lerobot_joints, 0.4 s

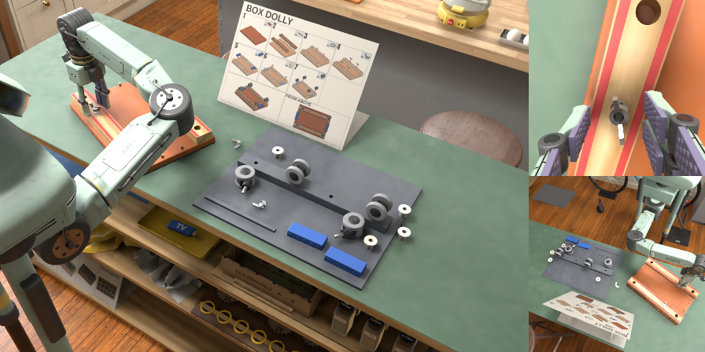R joints 3 103 -78 93 -76 101 0, 593 371 953, 0 0 -100, 100 5 0, 45. Torso joints 617. Base. Camera -69 -778 1894, 56 45 -69, 65 -76 2
{"j1.pos": 2.8, "j2.pos": 103.0, "j3.pos": -78.3, "j4.pos": 92.9, "j5.pos": -76.0, "j6.pos": 100.7, "j7.pos": -0.1, "grip.pos": 38, "t1.pos": 617.0, "forward.pos": 0.0, "left.pos": 0.0, "turn_left.pos": 0.0}

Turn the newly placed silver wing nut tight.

{"j1.pos": 2.8, "j2.pos": 102.6, "j3.pos": -78.2, "j4.pos": 93.0, "j5.pos": -76.3, "j6.pos": 100.6, "j7.pos": -53.5, "grip.pos": 38, "t1.pos": 618.5, "forward.pos": 0.1, "left.pos": -0.1, "turn_left.pos": 0.0}
